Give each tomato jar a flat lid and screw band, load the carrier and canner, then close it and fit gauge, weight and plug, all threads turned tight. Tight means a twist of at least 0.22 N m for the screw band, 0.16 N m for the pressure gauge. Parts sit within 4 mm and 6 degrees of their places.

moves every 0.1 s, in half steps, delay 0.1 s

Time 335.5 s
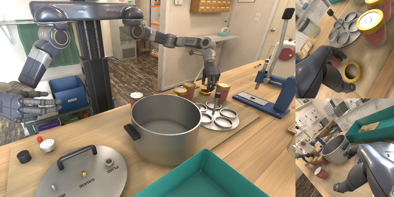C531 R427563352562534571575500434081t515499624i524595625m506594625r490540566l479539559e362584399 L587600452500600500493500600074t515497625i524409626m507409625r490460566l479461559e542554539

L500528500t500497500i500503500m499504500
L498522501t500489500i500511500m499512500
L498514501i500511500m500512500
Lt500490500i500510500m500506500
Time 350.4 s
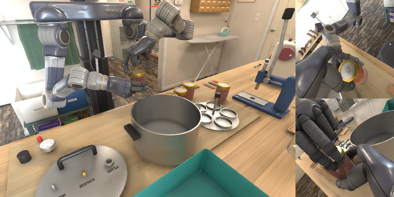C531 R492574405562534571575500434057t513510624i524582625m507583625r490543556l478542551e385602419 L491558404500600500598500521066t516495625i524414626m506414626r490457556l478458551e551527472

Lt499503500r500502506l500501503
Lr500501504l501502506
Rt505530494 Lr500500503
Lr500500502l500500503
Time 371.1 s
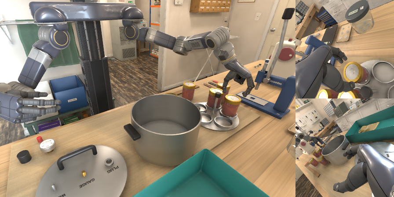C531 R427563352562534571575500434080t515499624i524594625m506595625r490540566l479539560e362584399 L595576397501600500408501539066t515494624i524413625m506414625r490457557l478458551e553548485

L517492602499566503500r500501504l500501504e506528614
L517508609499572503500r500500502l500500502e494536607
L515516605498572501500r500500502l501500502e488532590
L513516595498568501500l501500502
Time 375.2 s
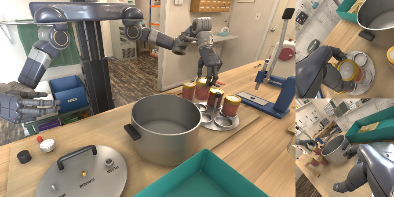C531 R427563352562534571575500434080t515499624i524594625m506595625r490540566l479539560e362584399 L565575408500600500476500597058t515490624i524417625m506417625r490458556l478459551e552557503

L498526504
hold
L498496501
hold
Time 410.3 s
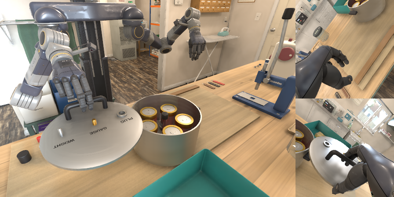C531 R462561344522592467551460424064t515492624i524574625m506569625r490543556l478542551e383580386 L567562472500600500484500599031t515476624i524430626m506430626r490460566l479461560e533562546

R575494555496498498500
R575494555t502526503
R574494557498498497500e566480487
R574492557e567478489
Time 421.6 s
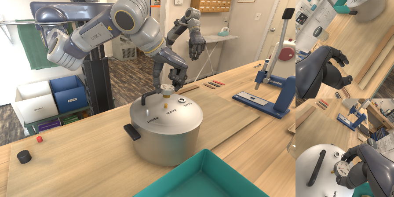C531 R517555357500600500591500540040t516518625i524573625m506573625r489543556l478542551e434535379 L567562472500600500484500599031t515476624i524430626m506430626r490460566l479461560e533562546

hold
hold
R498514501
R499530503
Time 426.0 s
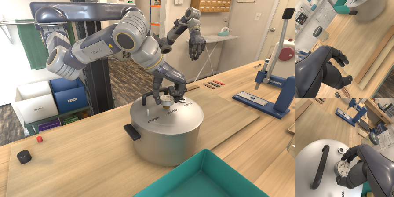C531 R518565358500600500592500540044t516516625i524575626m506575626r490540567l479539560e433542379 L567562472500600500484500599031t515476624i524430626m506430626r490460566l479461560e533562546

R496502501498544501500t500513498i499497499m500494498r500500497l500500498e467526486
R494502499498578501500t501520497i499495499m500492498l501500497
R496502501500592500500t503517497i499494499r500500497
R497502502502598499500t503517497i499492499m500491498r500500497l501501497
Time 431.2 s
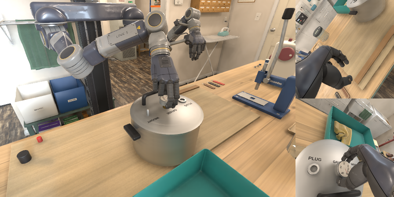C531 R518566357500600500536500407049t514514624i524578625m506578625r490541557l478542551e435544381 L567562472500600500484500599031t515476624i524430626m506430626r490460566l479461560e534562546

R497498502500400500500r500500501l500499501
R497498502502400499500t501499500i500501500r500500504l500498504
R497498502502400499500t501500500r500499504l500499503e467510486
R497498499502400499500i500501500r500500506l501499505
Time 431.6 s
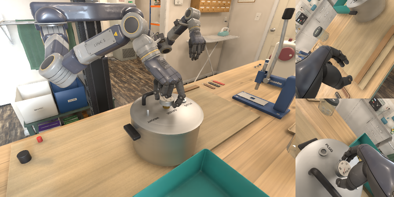C531 R518566358499600499590501457052t514513624i524579625m506580625r490540560l478540554e424549376 L567562472500600500484500599031t515476624i524430626m506430626r490460566l479461560e534562546

R497498499502400499500t501503500i500498500m500497500r500500506l501499506
R498498501502404499500t501511500i500495500m500495500
R498498501499408498500t500505500m500495500
R497498502499432498500t500505500i500495500m500495500
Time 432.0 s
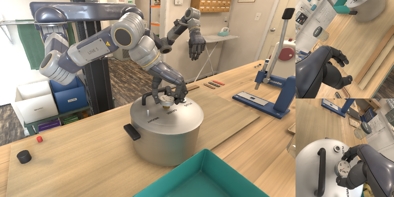C531 R518566358499600500596501528043t516518625i524576625m506576625r490540566l479539560e430544378 L567562472500600500484500599031t515476624i524430626m506430626r490460566l479461560e533562546

R497498502501468497500t499499500i500501500m500495500
R496500501500516500500t500505499i500499500m500499499
R496500501498560501500t500512498i499496500m500497499r500500497l500500498
R496502501500586500500t502519497i499492499m500494498e453538483
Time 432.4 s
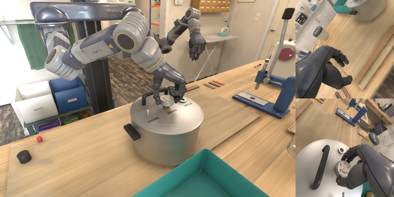C531 R518566358499600500598501521042t515518624i524575625m506575625r490540565l479539559e428545377 L567562472500600500484500599031t515476624i524430626m506430626r490460566l479461560e533562546

R497502502500596500500t502517497r500500497l501500497
R498502501500600500500t502517497i499491499m500491498r500500497
R498502501500600500500l501501497
R498502501500600500500r500500497
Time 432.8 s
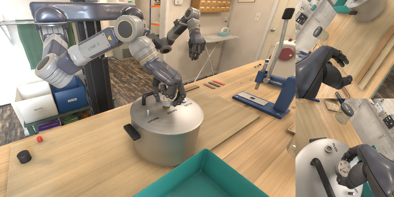C531 R518566358500600500587500450040t514519624i524575626m506574625r490540561l479540556e424549376 L567562472500600500484500599031t515476624i524430626m506430626r490460566l479461560e533562546

R498502501500602500500t503517497i499492498m500492498r500500497l500500498e545476518
R500502500500602500500l500500498
R500500500500602500500r500501497l500500498
R500500500500600500500
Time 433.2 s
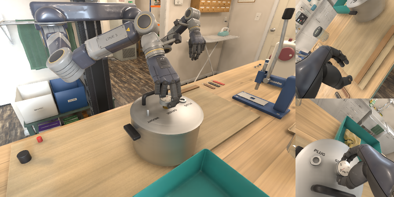C531 R518566358500600500528500404041t514518625i523574625m506574625r491540558l479540553e436543382 L567562472500600500484500599031t515476624i524430626m506430626r490460566l479461560e533562546

R500500500500598500500l500501498
R498500501501582502500t503511499i500496500m500495499l500500499
R498498501501544502500t501502500i500499500m500499500r500500501l500500501
R498498501500498500500t501499500i500501500m500501500e498490497
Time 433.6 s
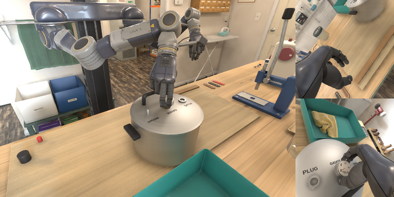C531 R518566358500600500473500404042t513518625i524575625m506575626r491541557l479540552e450537393 L567562472500600500484500599031t515476624i524430626m506430626r490460566l479461560e533562546

R498498501500450500500t501498500i500503500m500502500e459518460
R496500501501420502500t501497500i500504500m500503500
R494500502502406499500t501495500i500505500m500505500r500499501l500499501
R494498502502402499500i500503500m500504500r499500503l500499503e427532452
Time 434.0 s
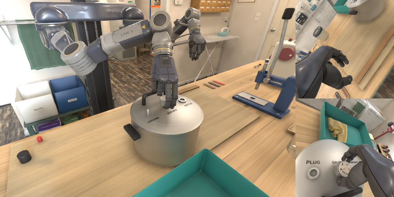C531 R518566357500600500524500403049t514514625i524579625m506578626r491541558l479540553e438543382 L567562472500600500484500599031t515476624i524430626m506430626r490460566l479461560e534562546

R495498503500400500500t501499500r499500504l500499504
R497498502500400500500r500500503
R497498502502400499500r500500502l501500503e456516481
R497498499502400499500r500500502
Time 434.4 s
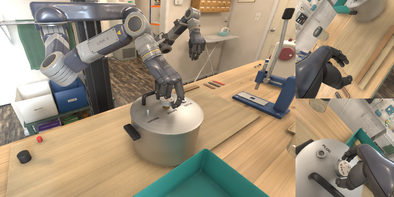C531 R518566358499600500584500446052t515513625i524580625m506581626r490540562l479539557e425548376 L567562472500600500484500599031t515476624i524430626m506430626r490460566l479461560e533562546

R497498499502402499500r500500502
R497498499502402499500t500505500i500495500m500494500r500500503l500500501
R497498499500404500500t500510500l500500501
R497498502499412498500t500505500i500495500m501494500
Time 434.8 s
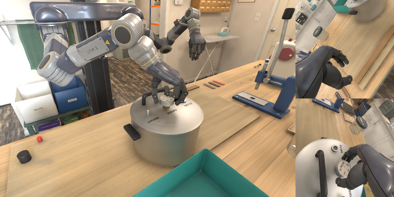C531 R518566357499600500599501516044t515517625i524577625m506576626r490540566l479539559e428545377 L567562472500600500484500599031t515476624i524430626m506430626r490460566l479461560e533562546

R498498504501442497500t500500499i500495500m501494500
R497498502499482498500t500505499i500497500m500497499
R496500501498530501500t500513498i500496499m500496498r500500497l500500498
R494502499498570501500t501519497i499495499m500495498l501500497e455536482
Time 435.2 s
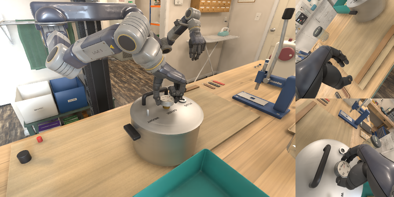C531 R518566358499600500595501531042t515517624i524574625m506574625r490541565l479539559e430543378 L567563472500600500484500599031t515476624i524430626m506430626r490460566l479461560e533562546

R496502501500592500500m500494498r500500497
R497502502500598500500t502517497i499492499m499492498r500500497l501501497
R498502501500600500500m499491498r500500497
R498500501500600500500r500500497l500500498
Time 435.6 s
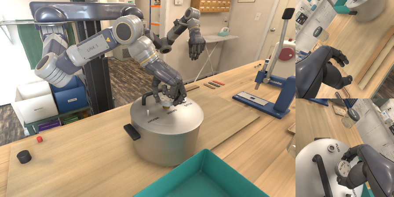C531 R518566358499600500592501461041t514519624i524575625m506574625r490540561l479540555e424548376 L567562472500600500484500599031t515476624i524430626m506430626r490460566l479461560e533562546

R498502501500600500500r500500497l500500498e531482511
R498502501500600500500
R498500501500602500500t503517497r500501497l500501498
R500500500500602500500
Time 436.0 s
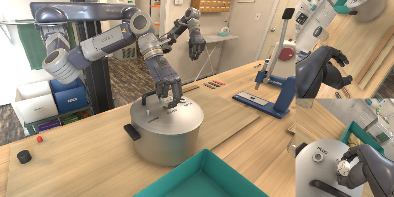C531 R518566358500600500541500409040t514519624i524574625m506574625r490541558l479540553e433544380 L567562472500600500484500599031t515476624i524430626m506430626r490460566l479461560e534562546

R500502500500600500500
R498500501501598502500t504517497r499501499l500501499e580454567
R498500501501572502500
R498500501500532500500
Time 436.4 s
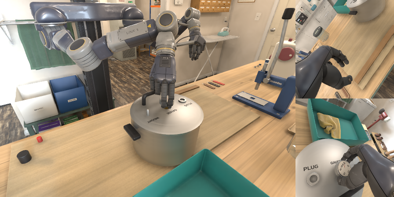C531 R518566358500600500475500403040t513518624i524574625m505574625r490542556l478541552e449536391 L567562472500600500484500599031t515476624i524430626m506430626r490460566l479461560e534562546

R497500502500508500500
hold
Rt505516497i499493499m500493498r500501499
R498500501t502508499i499497499m500497499r500501500
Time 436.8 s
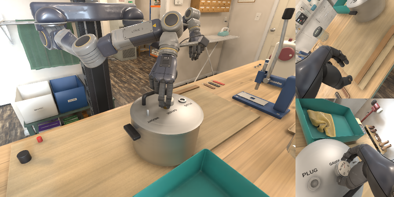C531 R518566358500600500472500404041t514518624i524574626m506574625r490542556l478542551e450536392 L567562472500600500484500599031t515476624i524430626m506430626r490460566l479461560e534562546

R498498501500498500500t499500500i500501500m500501500r500499500
R498498501500474500500t499498500i500501500m500502500r500499500
R498498501501438502500t500497500i500502500m500503500
R496500501503414501500t500496500i500503500m500503500
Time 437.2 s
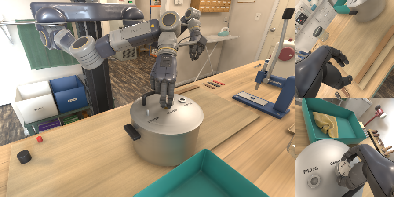C531 R518566358499600500494500400045t514516624i524576626m505577626r490541556l478542551e444539388 L567562472500600500484500599031t515476624i524430626m506430626r490460566l479461560e534562546

R493498500502404499500t500496500i500505500m500504500r500499502l500499501e422534444
R494498502502402499500t501498500m501503500r500499506l501497503
R497498502500400500500i500502500l501498505
R498500501500400500500l500499503e446522476
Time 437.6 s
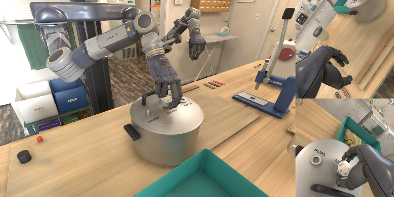C531 R518566358499600500563501422052t514513625i524580626m506580626r490540561l479539554e429546378 L567562472500600500484500599031t515476624i524430626m506430626r490460566l479461560e534562546

R497500499502402499500r500500502l500500502
R496498501502402499500r500500502l500500502
R496498501502400499500r500500502
R497498499502402499500t501508500i500492500m500495500r500500503l501500503
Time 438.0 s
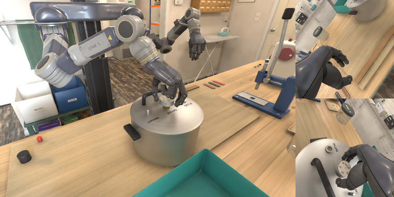C531 R518566358499600500599501486052t514513624i524580626m506581626r490540564l478539557e424548376 L567562472500600500484500599031t515476624i524430626m506430626r490460566l479461560e533562546

R497498499499406498500t501510500i500490500
R497498502499420498500t500505500i500495500m500495500
R498498504499454498500t500499500i500500499m500494500
R497500502499496498500t500501500i500498500m500499500
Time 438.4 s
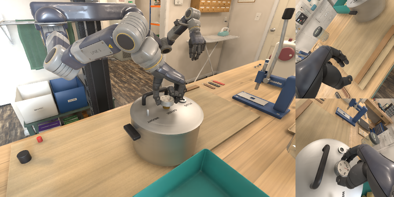C531 R518566358500600500592500540044t515516625i524575626m506575626r490540566l479539559e432541379 L567562472500600500484500599031t515476624i524430626m506430626r490460566l479461560e533562546

R496500501500544500500t500509498i500495499m500498499r500500499l500500499e467524486
R494502499500578500500t501516497i499492499m500496498r500500497l500500498
R496502501500592500500t502519497i499491499m500493498l501500497
R497502502500598500500t503517497i499491498r500500497
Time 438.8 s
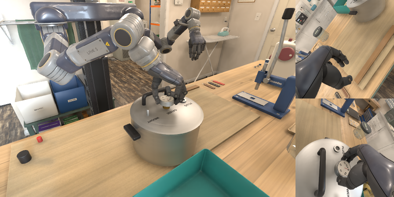C531 R518566358500600500600500492041t514519624i524575626m506575625r490540564l479539557e424547376 L567562472500600500484500599031t515476624i524430626m506430626r490460566l479461560e533562546

R498502501500600500500i499490498r500500497l501501497
R498502501500600500500e521486506
R498502501500602500500r500500497l500500498
R498502501500602500500t504516497r500500497l500500498
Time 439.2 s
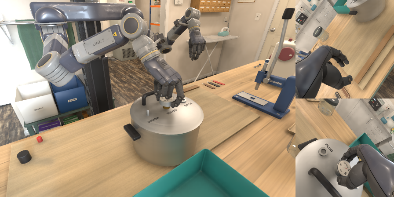C531 R518566358500600500567500426041t514519624i524574625m506574625r490540561l479540554e427546377 L567562472500600500484500599031t515476624i524430626m506430626r490460566l479461560e534562546

R500502500501602502500
R500502500501600502500e579460546
R500502500500598500500r500501498l500501498
R498500501500594500500t504514498i499493499m500495499l500501499
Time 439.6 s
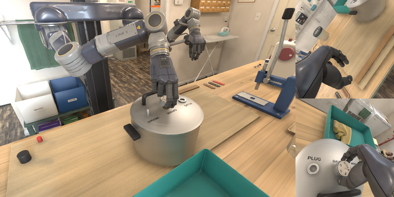C531 R518566358500600500499500400041t513518624i524573625m506574625r490540558l479540552e442539386 L567562472500600500484500599031t515476624i524430626m506430626r490460566l479461560e534562546

R498500501500560500500t502506500i500498500m500498500r499500500
R498498501500516500500t500499500i500501500m500501500r500499501l500499501
R498498501501468502500t501498500i500502500m500502500
R498500501501430502500t501497500i500503500m500503500
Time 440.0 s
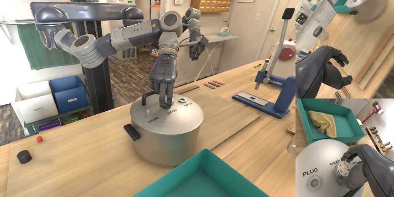C531 R518566357500600500484500401044t513516624i524575625m506576625r490540558l478540552e447537389 L567562472500600500484500599031t515476624i524430626m506430626r490460566l479461560e534562546

R494500502501410502500t501496500i500504500m500504500e428532442
R494498502502404499500t500497500i500504500
R495498503502400499500r500500501l501500501
R497498502500400500500t501500500i500502500m500501500r500500502l501500503e438524469
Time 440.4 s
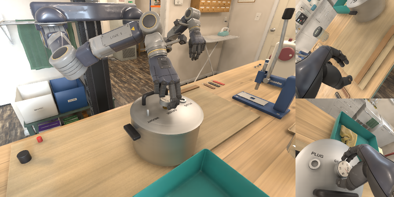C531 R518566358499600500552500415052t514512624i524579625m506580626r490540558l479540553e431545378 L567562472500600500484500599031t515476624i524430626m506430626r490460566l479461560e534562546

R497498502500400500500r500501505l500499503
R498498501502400499500r500500504l500499503
R497498499502400499500i499500500l500499502
R497498499502402499500t500502500i499498500m500498500r500500504l500500504
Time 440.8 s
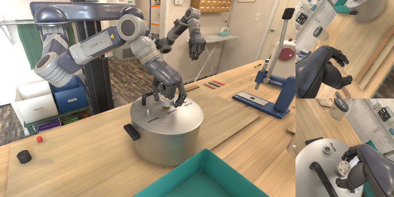C531 R518566358499600500596501473052t515513624i524580625m506580626r491540563l479538557e423548375 L567562472500600500484500599031t515476624i524430626m506430626r490460566l479461560e533562546

R496498501502404499500t500511500i500495500m500495500
R497498502500406500500t500506500i500495500m500495500
R497498502499428498500t500504500i500495500m500495500
R498498504501466497500i500499500m500499500
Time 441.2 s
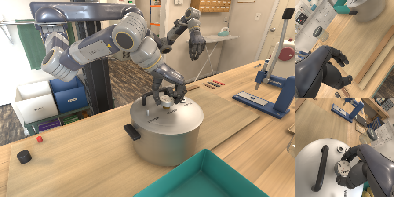C531 R518566358500600500593500537043t515517625i524576625m506575626r491540566l478539560e431542378 L567562472500600500484500599031t515476624i524430626m506430626r490460566l479461560e533562546

R496500501500512500500t500509499i500497500m500497499r500500498l501501498e489504495
R497500499498556501500t500516497i499495499m500495498r500500497
R496502501500584500500t501517497i499494499m500494498l501501497
R496502501499596498500t502518496i499492498m500492498r500500497
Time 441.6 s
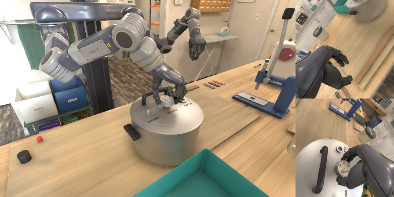C531 R517566358499600500600501505041t514519624i524575625m506575625r491540564l479540558e425546376 L567562472500600500484500599031t515476624i524430626m506430626r490460566l479461560e533562546

R498500501500600500500t502517497r500500497l500500498e481506493
R500500500500600500500t502516497i499491499l500500498
R500500500500600500500r499500497l500500498
R498500501500602500500
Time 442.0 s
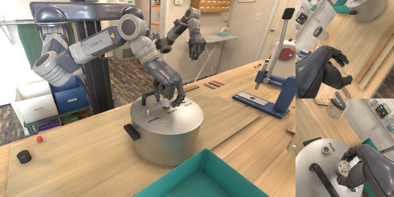C531 R518566358499600500577500436041t514519624i524574625m506575625r490540561l479540555e425546376 L567562472500600500484500599031t515476624i524430626m506430626r490460566l479461560e533562546

R500502500500602500500r500500497l500501498e562472528
R500502500500600500500
R497500499500600500500
R497500499500598500500t504517497i499493499r500501498l500501498
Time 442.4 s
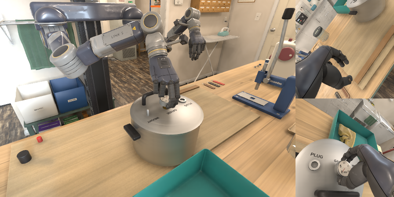C531 R518566358500600500512500401041t513518624i524574625m506574625r490540558l479541553e439540384 L567562472500600500484500599031t515476624i524430626m506430626r490460566l479461560e534562546

R498500501500586500500
R497500502500550500500
Rr499502499
hold
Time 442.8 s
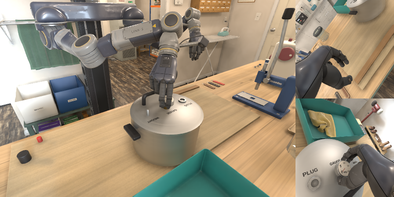C531 R518566358500600499472499404041t514519624i524574626m506574625r490541556l478542551e449536392 L567562472500600500484500599031t515476624i524430626m506430626r490460566l479461560e534562546

hold
R498500501t503512498i499495499m500495499
R498498501503492501500t500503500i500499500m500499500r500499500
R498498501503460501500t500499500i500501500m500501500e466510467
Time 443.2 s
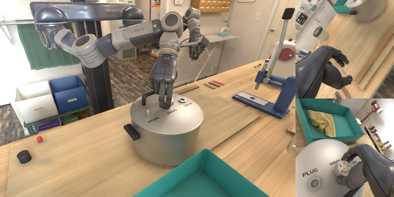C531 R518566358500600500474500403042t514518624i524575626m506575626r490542556l478542551e449536392 L567562472500600500484500599031t515476624i524430626m506430626r490460566l479461560e534562546

R498498501500426500500t500497500i500502500m500502500
R496500501500408500500t500497500i500504500m500503500
R494498502503402501500t499496500i500505500m500505500r500500501l500500501e422530448
R494498502503400501500t500497500m500503500r500500502l501498503
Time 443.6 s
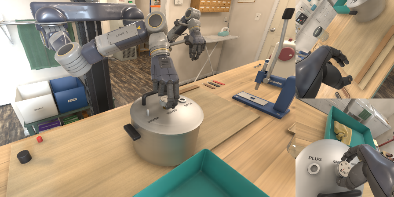C531 R518566358499600500537500407049t514514625i524578626m506579626r490541556l478542551e434542380 L567562472500600500484500599031t515476624i524430626m506430626r490460566l479461560e534562546

R497500502502400499500r500499506l501497504
R498498501502402499500t501500500r500499504l501497504
R497498499502402499500l500499505e468512488
R494500499502400499500r500500502l500501503
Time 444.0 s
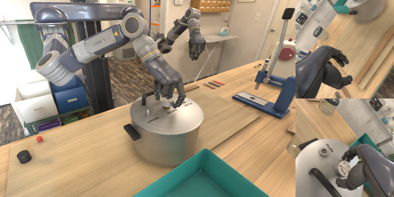C531 R518566358499600500590501457052t515513625i524580626m506580626r490540561l479538557e423547375 L567562472500600500484500599031t515476624i524430626m506430626r490460566l479461560e534562546

R494500499501400497500t500503500i500497500m500497500r500500505l500501503
R497498499501404497500t500510500i500495500m500494500
R498498501500408500500t500505500i500495500
R498498504499432498500t500505500i500494500m500494500
